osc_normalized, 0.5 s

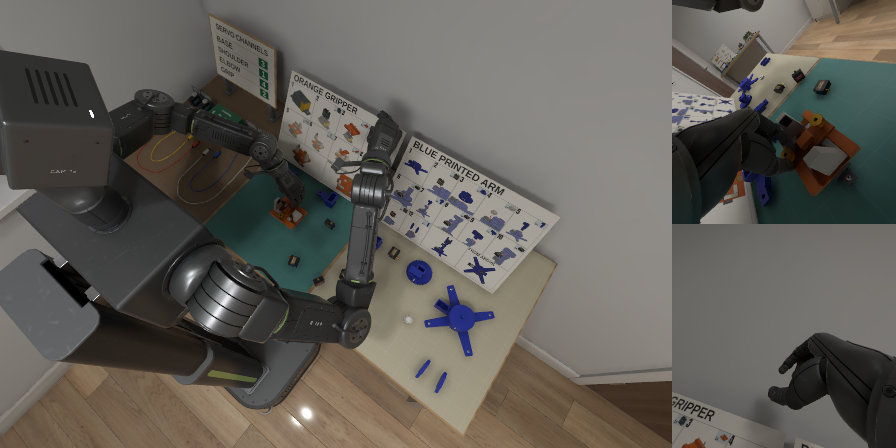R 583 -146 391, 63 56 -54, 68 -7 73, 11, tips 13 23 104, 13 56 105, 6 36 62, -9 33 56, -18 34 49. L 407 27 77, 1 -1 -100, 15 99 -1, 0, tips 6 -30 105, 20 -49 106, 5 -37 62, -9 -35 56, -18 -34 50. Base. Camera 80 -445 1049, 32 29 -90, 61 -79 -4

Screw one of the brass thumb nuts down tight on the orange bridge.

[0.000, 0.000, 0.000, 0.000, 0.000, 0.000, 0.74, 0.000, 0.000, 0.000, 0.000, 0.000, 0.000, 0.000, 0.000, 0.000, 0.000, 0.000, 0.000, 0.000, 0.000, 0.000, 0.000, 0.000, 0.000, 0.000, 0.000, 0.000, 0.86, -0.032, 0.091, 0.007, 0.028, -0.092, 0.017, 0.000, 0.000, 0.000, 0.000, 0.000, 0.000, 0.000, 0.000, 0.000, 0.000, 0.000, 0.000]
